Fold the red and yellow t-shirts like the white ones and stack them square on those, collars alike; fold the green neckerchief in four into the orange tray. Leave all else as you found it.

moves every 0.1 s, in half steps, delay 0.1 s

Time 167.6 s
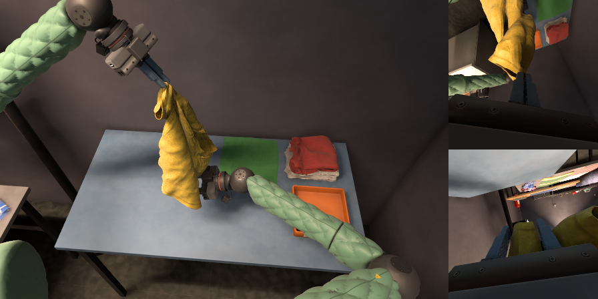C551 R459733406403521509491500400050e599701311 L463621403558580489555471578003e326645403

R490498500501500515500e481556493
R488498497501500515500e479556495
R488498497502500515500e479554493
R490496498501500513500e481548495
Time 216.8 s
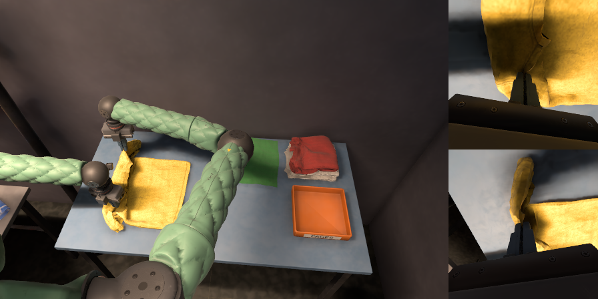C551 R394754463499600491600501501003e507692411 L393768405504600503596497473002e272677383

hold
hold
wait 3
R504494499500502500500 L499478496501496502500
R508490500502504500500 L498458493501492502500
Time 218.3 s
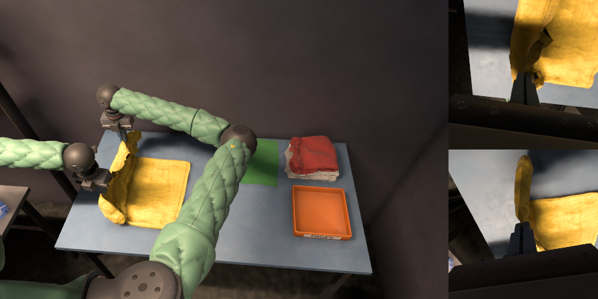C551 R396740465499600493600500497003e509687411 L389738403501600507599500483002e267660382

R485424502 L484424496
R483424502 L484430496
R481422502 L484432496e485462486
R483426502 L484436496
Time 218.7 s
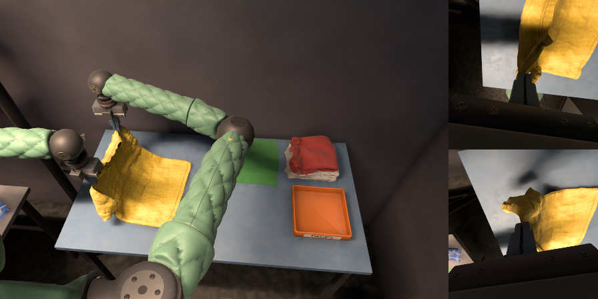C551 R393724465499600493600500497003e507680414 L386723402501600507599500483002e263652379

R487442501 L488450497
R490460500 L492466498
R494480499
L500494500
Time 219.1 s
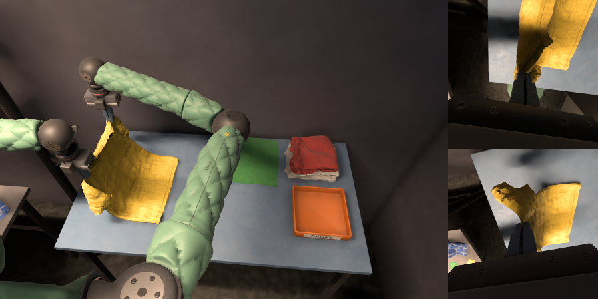C551 R390714466499600493600500497003e504675416 L384713402501600507599500483002e261645376

hold
R502498499
hold
hold
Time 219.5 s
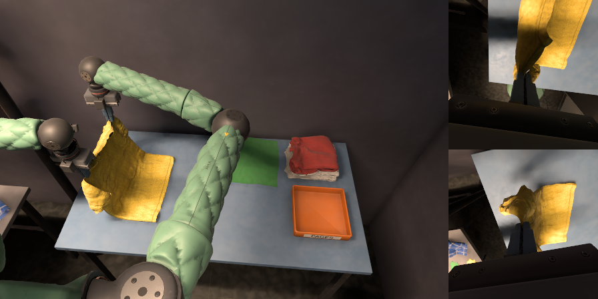C551 R390714466500600493600500497003e503674416 L384713403501600507599500483002e261645376

hold
hold
hold
hold
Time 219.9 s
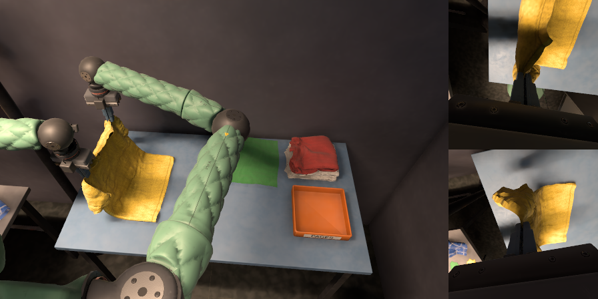C551 R390714466500600493600500497003e503674416 L384713402501600507599500483002e261645376

R501496496
hold
hold
hold
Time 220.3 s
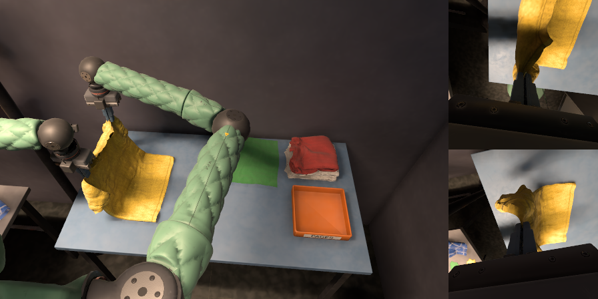C551 R390714466500600493600500497003e504674416 L384713402501600507599500483002e261645376

hold
hold
hold
hold
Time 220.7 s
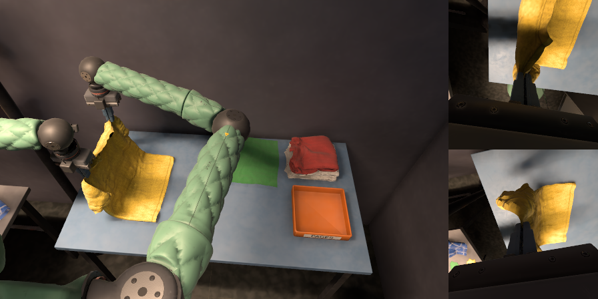C551 R390714466500600493600500497003e504674416 L384713402501600507599500483002e261645376

hold
hold
hold
hold
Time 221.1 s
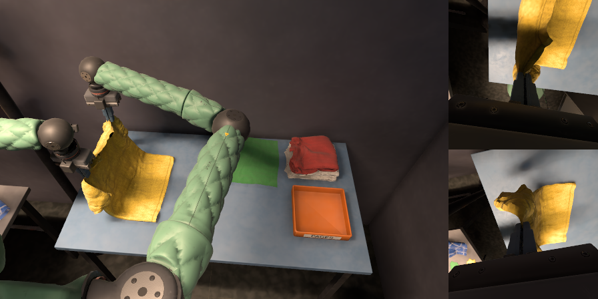C551 R390714466500600493600500497003e504674416 L384713402501600507599500483002e261645376

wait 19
R499494498 L499494498
R494478499 L495480497500498502500
R487460501501500502500e480484507 L488462497
R481442502501500504500e473478510 L480442497499500504500
R475430500501500504500e466474512 L474430498501500504500
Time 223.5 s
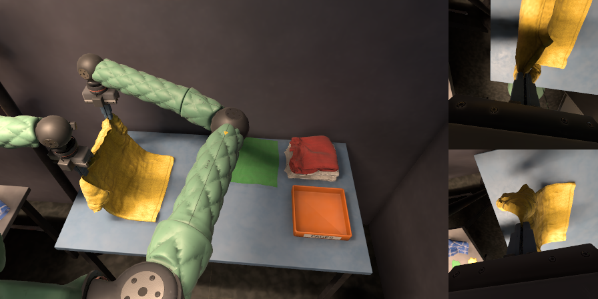C551 R389710466499600493600501497003e503672416 L383710403500600507599501484002e260643375

R471426501501500504500e464476512 L472428497501500504500
R470426503501500504500e460472513 L471426499501500504500
R470428503501500504500e458472512 L469426499501500506500
R468428503501500506500e460472511 L469428499499498506500
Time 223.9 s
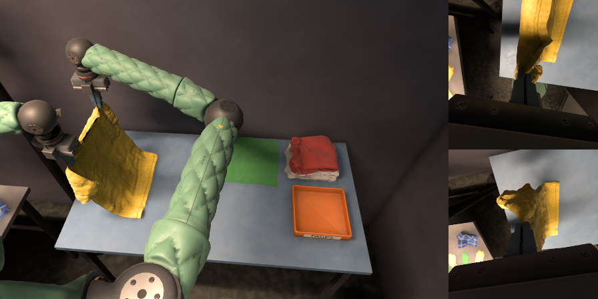C551 R383695467496600493600504497003e498665418 L377695403497600508599504483002e256634370

R467430502501500506500 L467430498501498506500
R467428502501500506500 L465432500501500506500
R464430504501500506500 L463430499501500506500
R462430503502500507500 L461432499500500508500e485472476
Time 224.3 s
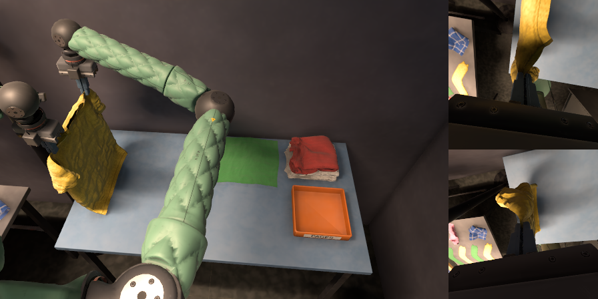C551 R376680468492599494600508497003e491658420 L369680403493599508598508484002e252627364

R458436502502502507500 L461436501500500508500e487472476
R456438502502502509500 L456436502500500508500
R452442505500500508500 L452444501500498508500
R450450504501500506500 L450450502500498508500
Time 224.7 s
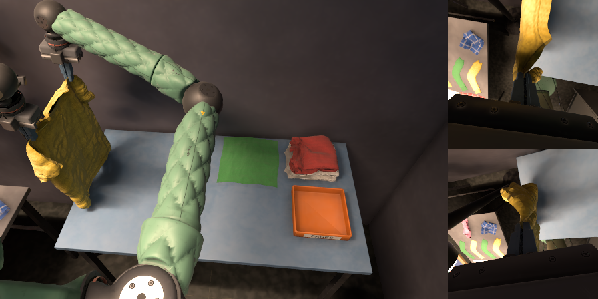C551 R366666469486599495599514497003e482652421 L360666403488599508598513484002e248620357

R456464502501500504500 L458464504501500506500
R473478502501500504500 L471478501
R490490500 L488490499
hold
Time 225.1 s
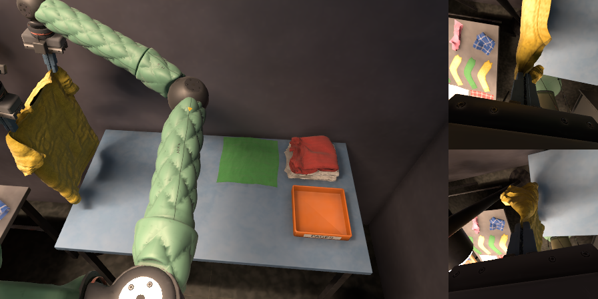C551 R357659470483598494598517497003e474648422 L350659404484598508597517484002e244618352

hold
hold
R500496498
hold
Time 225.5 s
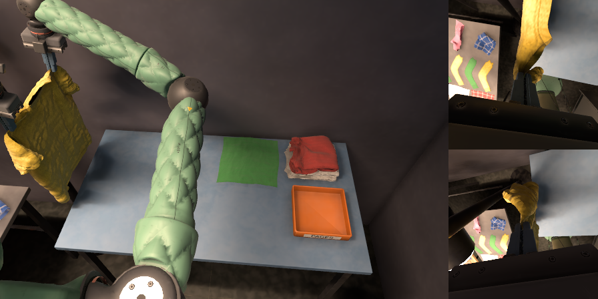C551 R357659470482598495598518497003e473649422 L350659405484598508597517484002e244618352

L503496497
L505496495
hold
hold
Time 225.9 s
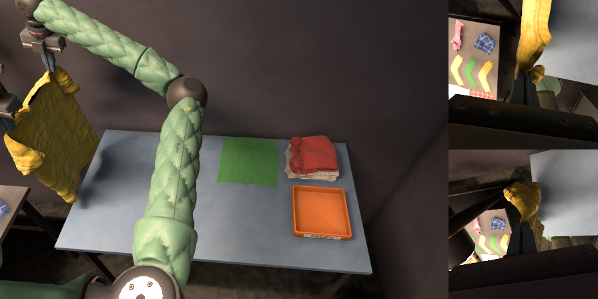C551 R356659470482598495598518497003e473648422 L350659404484598508597517484002e244618351

hold
hold
hold
hold
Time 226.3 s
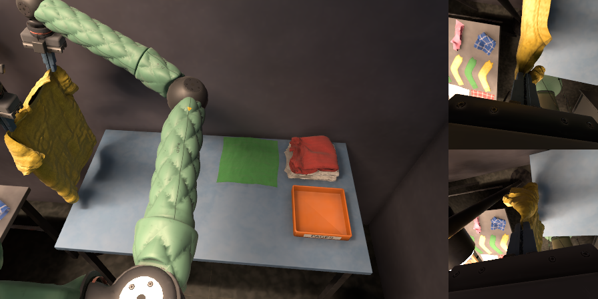C551 R356659470482598495598518497003e473648422 L350659404484598508597517484002e244618351

hold
hold
hold
hold
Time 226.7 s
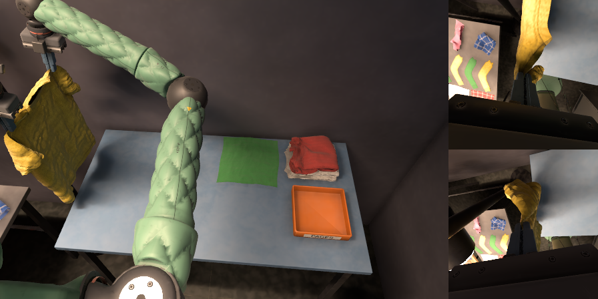C551 R356659470482598495598518497003e473648422 L350659404484598508597517484002e244618352

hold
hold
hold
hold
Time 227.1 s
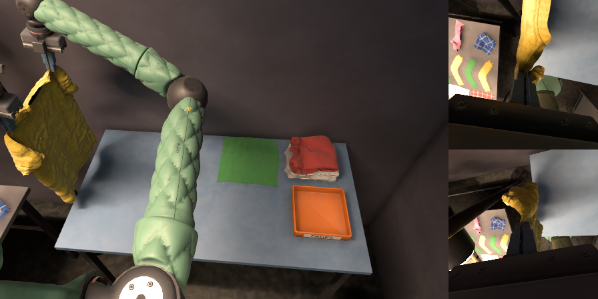C551 R356659470482598495598518497003e473648422 L350659404484598508597517484002e244618352

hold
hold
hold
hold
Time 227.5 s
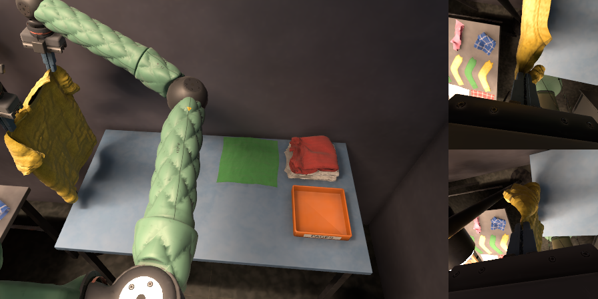C551 R356659470482598495598518497003e473648422 L350659404484598508597517484002e244618352

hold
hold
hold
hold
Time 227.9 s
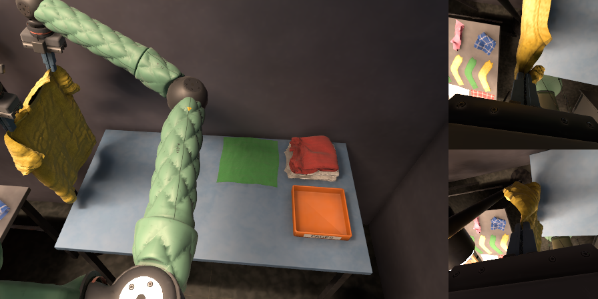C551 R356659470482598495598518497003e473648422 L350659404484598508597517484002e244618352

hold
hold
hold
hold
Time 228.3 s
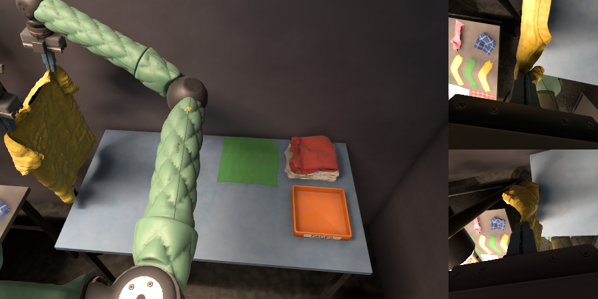C551 R356659470482598495598518497003e473648422 L350659404484598508597517484002e244618352

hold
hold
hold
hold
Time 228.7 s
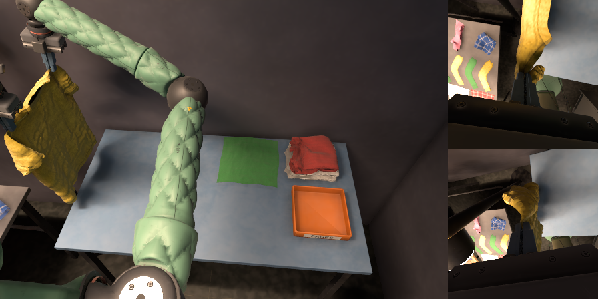C551 R356659470482598495598518497003e473648422 L350659404484598508597517484002e244618352

R513514497501500502500e506512501 L513514497501502504500e513502515
R526532496501500504500 L524532494500506508500
R544546496500500508500 L541544494498510510500
R552550496501500511500 L553550493498510510500
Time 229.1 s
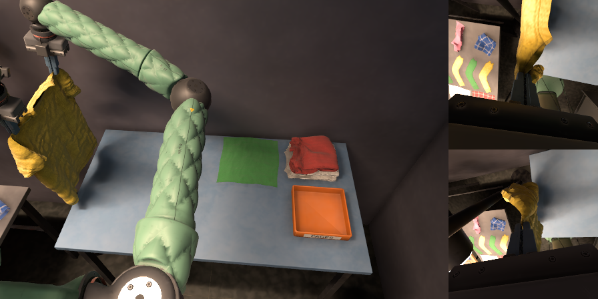C551 R358662470481598495598519497003e477651421 L352662404482598509596520482002e246617354

R561550496502500509500 L562550491498512510500
R564544493500500508500 L564546489498514510500e556508557
R564538491500500508500 L563540489498512510500
R566540492500502508500e564544483 L565538487500510508500
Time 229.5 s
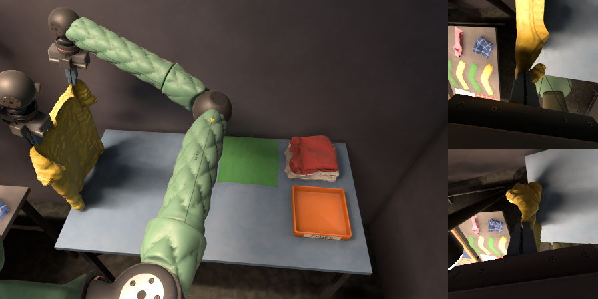C551 R370673470474597496597526497003e492661419 L364673403476597509593526473002e256619365

R565540493501500506500e564538481 L566540490498508508500e569504556
R564542493501500506500 L564544491498508508500e573480545
R564544493501500506500 L562546491499506506500e574480541
R562546493501500506500 L560544490499506506500e570502544
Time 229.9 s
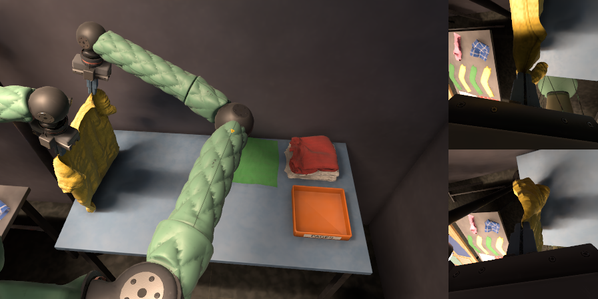C551 R384683468469595496595531497003e508669415 L378683401470595509589532467002e272616376

R559548494501500506500 L560548490499506506500
R557548494501500504500 L558548492499504506500
R557548494501500504500 L556548491499502506500
R555546493501500506500 L556546491501502504500
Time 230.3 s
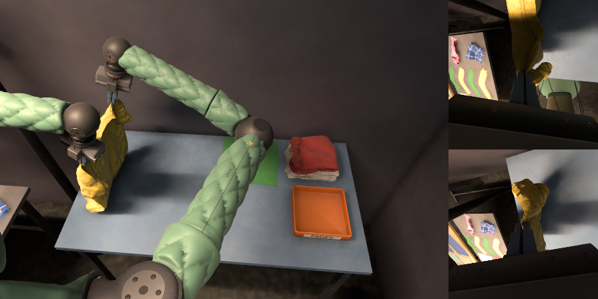C551 R398694467465594497594535497003e522677408 L392694400466593510586535463002e288617385

R555548493501502506500 L558548490501502504500e573530539
R556548491501500504500 L556548491501500506500e576528535
R556546491501500504500 L554548491501500506500e574530533
R556548491501500506500 L556550491501500504500e575536531
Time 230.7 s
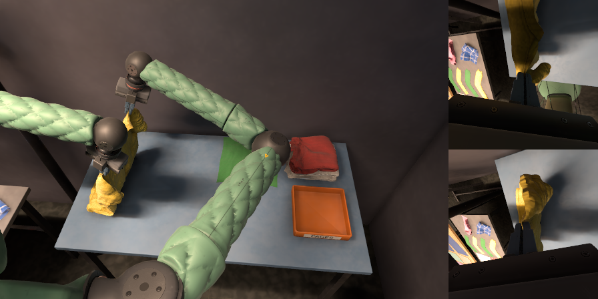C551 R410705466461592497592539497003e534684400 L404705398462592510584539463002e304621393

R553550493501500506500 L556550491501500504500e573538528
R553550494501500506500 L554550491501500506500e578538525
R553550493501500504500 L553550493501500506500
R556552491501500504500 L554554491501500504500
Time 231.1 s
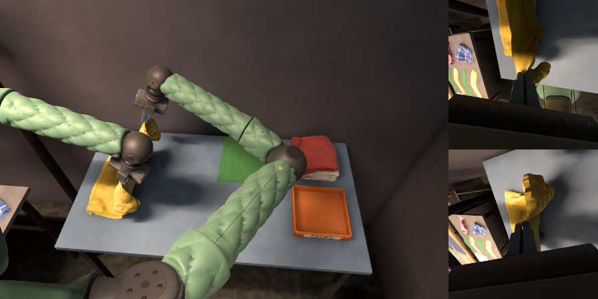C551 R423716465456590497590543497003e545689391 L417716397458590511582543463002e321627399

R553552493501500504500 L554554491501500504500
R551550494501502504500e531514466 L551552492501500504500
R551554494501502504500 L551554492
R553554494501500504500 L551554492501498502500
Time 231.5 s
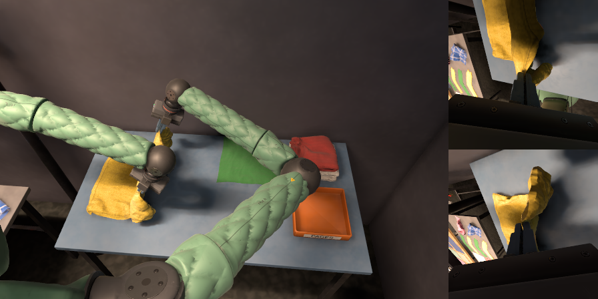C551 R435729464453588498588546497003e554693381 L429729396454588511580547463002e337635402

R551558492 L551558492503496503500
R551558492500500502500 L551558494503494503500e571546503
R549556494501500502500 L549558494504494501500e568544500
R547556493501500502500 L547556493506492499500
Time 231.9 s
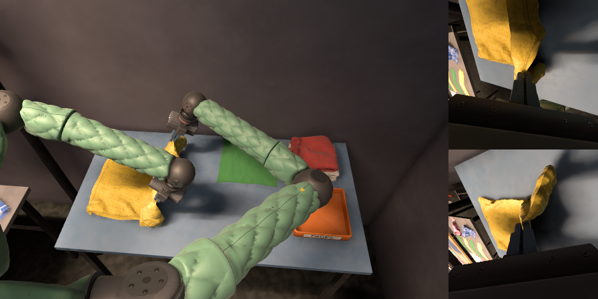C551 R447742463451587498587549497003e561695373 L440741395452587511580549466002e351644403

R549558494 L548558491506490499500
R547558495e502512490 L547558493506490499500e552574496
R547560495e501506494 L547562493504492499500e551580494
R543558494e509516480 L543560494504492499500
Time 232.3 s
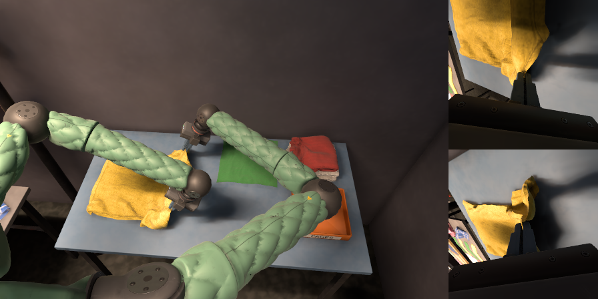C551 R457755462450587498587550497003e566697367 L451755394451586511582550473002e364655403

R532544494501502502500 L532546494504492499500
R522528495 L520530495504494499500
R509510498 L507512496
R500500498500500498500 L499500498
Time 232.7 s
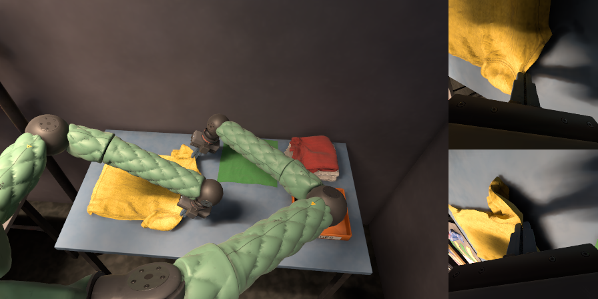C551 R465766461449586498586551497003e569699362 L459765393450586511584551479002e372665401

hold
hold
hold
hold
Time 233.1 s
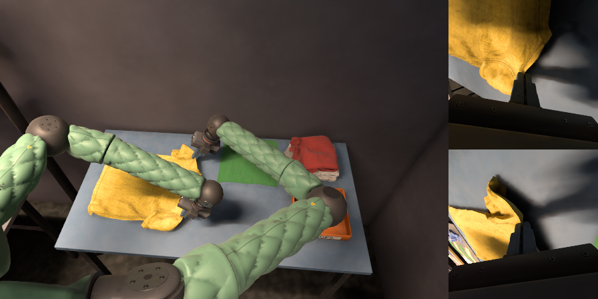C551 R465766461450586498586550497003e569699362 L459766393451586511584550479002e372665401

R498496500
L497496497
R496496499
hold
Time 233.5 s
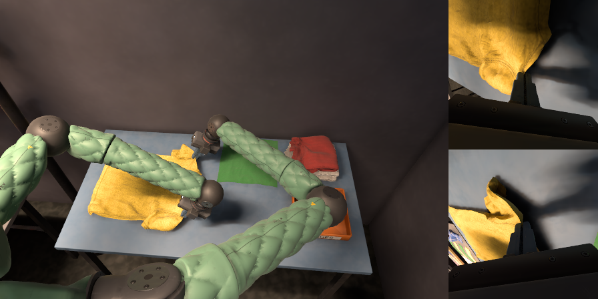C551 R465766461450586498586550497003e569699362 L459766393451586511584551479002e372665401

hold
hold
R500500500 L502500499500498500500
R501504502 L504504499
R505506503502500500500 L508508502500498500500
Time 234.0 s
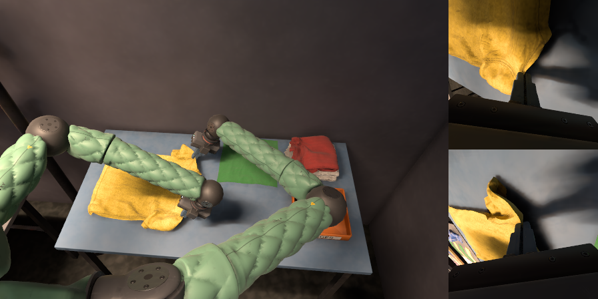C551 R465766461450586498586550497003e568699362 L459766393451586511584551480002e372665401

R507508504 L510510502500496498500
R505510505 L512510501
R503510505502500499500 L510510500500496500500
R503506503 L508506500
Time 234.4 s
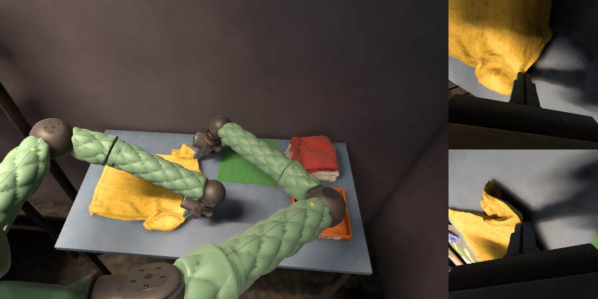C551 R466769462450586499586550497003e568700362 L461769394451587510585550481002e374668401

R504504501 L504502499
L500500498
hold
hold
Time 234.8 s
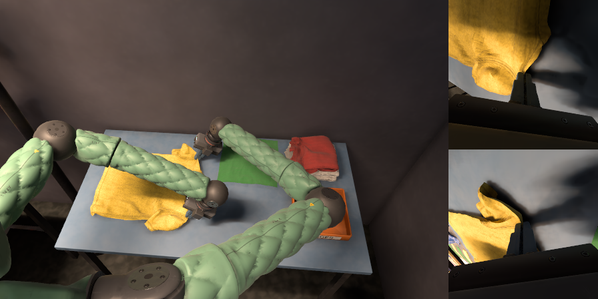C551 R467771463450587499587550498003e568701362 L463770395451586509585550482002e375669400

hold
R494492499500502500511 L494492499500500500512
R490488500500502500519 L490488498500500500520
R488488499 L490488500
R490490498 L492492500
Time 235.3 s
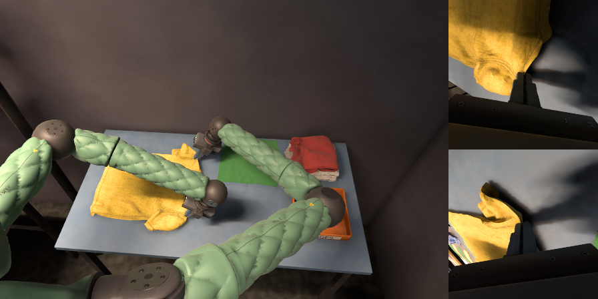C551 R466770463450587500587550497003e568701362 L462769395451587509585550482012e374669401

L494494499
R499494498 L499494498
R511484497 L511484497
R522472495 L524474494
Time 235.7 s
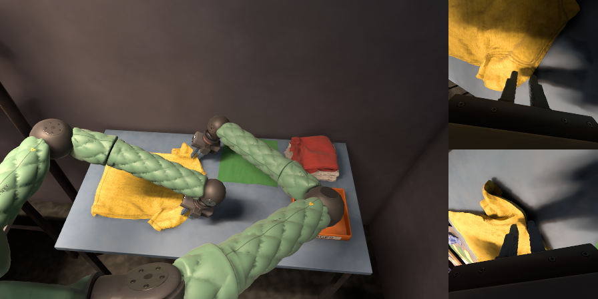C551 R465769463450587500587550497022e567701363 L461768395451587509585550482022e373668401

R528466495 L529468493
R528470495 L526470494
R517480498 L516480496
R504490499
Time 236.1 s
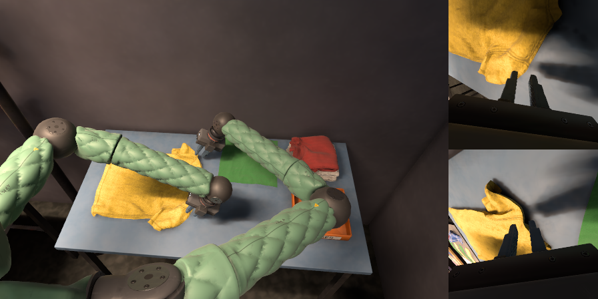C551 R471763463450587500587550497022e571698360 L467763394451586509585550482022e377666400

hold
hold
R511480497503494497504 L500474498503496495504e496488501
R521464497505490495507 L500452500505490487507e482480506
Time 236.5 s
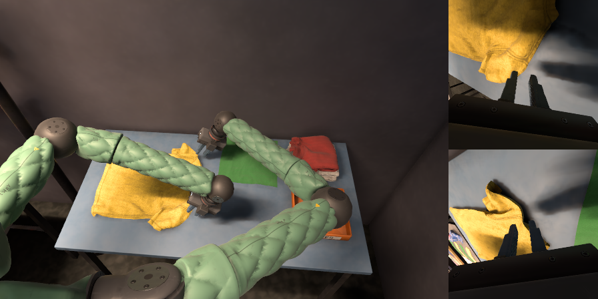C551 R472763463450587500587550497022e571697360 L467762394451587509585550482022e378666400

R525456498510482492500e503484503 L499438504509482482500e467476508
R519460498513476491510 L496440507509476480500e460482511
R514462501513474491500 L487444511509474480500
R510472500513474491500 L474452514509472482504
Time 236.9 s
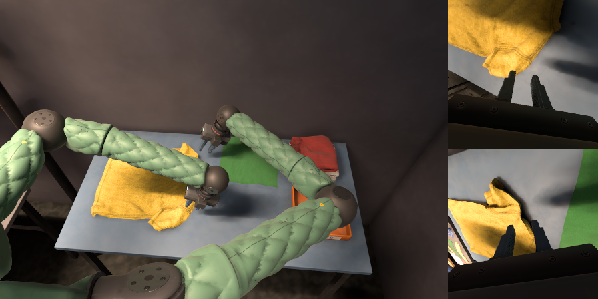C551 R477755463454589500588545511032e573693359 L468751395460591509591540496029e370659402

R508476502514474493500 L454456520506470483500
R506478501514474493500 L437462523506468485500
R504480501514474493500 L425466527505468487500
R504482501514474493504 L421468528503468486500e407492502
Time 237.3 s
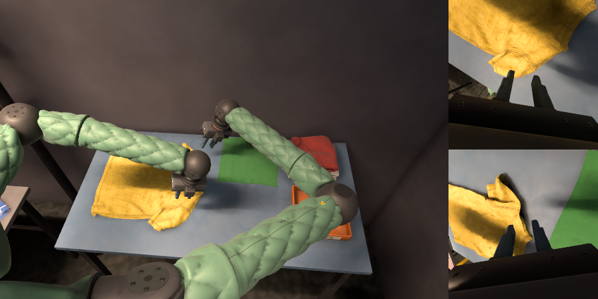C551 R479750463460591500586538533032e573691359 L458742400471595507594527519033e352656404

R506484501515474491500e493496513 L416470531503466486500
R502484500513474491500 L416472531503466488503
R501484502512474493500 L414478532503468488500
R500490502512474495500 L416484533502468490500
